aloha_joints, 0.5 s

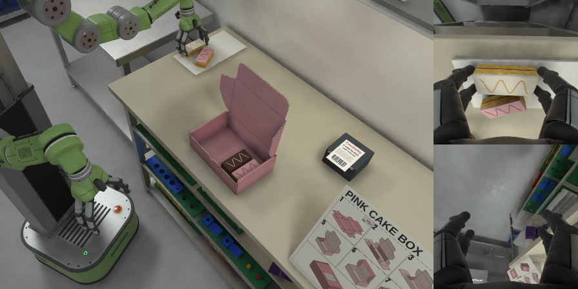R joints -6 -30 89 66 56 -145 -27, 491 -160 1047, 24 0 -97, 0 100 0, 120, tips 18 -68 147, 18 68 147, -18 68 147, -18 -68 147. L joints 74 27 37 34 54 -123 -143, 284 706 910, 19 -9 -98, 40 92 0, 105, tips 19 61 147, 18 -60 147, -18 -58 147, -18 57 146. Torso joints 758. Base. Camera 951 -471 1958, -25 56 -79, 90 44 2
[1.286, 0.473, 0.644, 0.585, 0.950, -2.140, -2.494, 0.83, 0.019, 0.061, 0.147, 0.018, -0.060, 0.147, -0.018, -0.058, 0.147, -0.018, 0.057, 0.146, -0.100, -0.516, 1.555, 1.149, 0.981, -2.527, -0.474, 0.95, 0.018, -0.068, 0.147, 0.018, 0.068, 0.147, -0.018, 0.068, 0.147, -0.018, -0.068, 0.147, 0.758, 0.000, 0.000, 0.000]

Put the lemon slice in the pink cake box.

[1.286, 0.473, 0.644, 0.585, 0.951, -2.140, -2.494, 0.68, 0.019, 0.052, 0.147, 0.018, -0.046, 0.147, -0.018, -0.046, 0.147, -0.018, 0.044, 0.147, -0.100, -0.516, 1.555, 1.149, 0.981, -2.527, -0.474, 0.96, 0.018, -0.068, 0.147, 0.018, 0.068, 0.147, -0.018, 0.068, 0.147, -0.018, -0.068, 0.147, 0.758, 0.000, 0.000, 0.000]
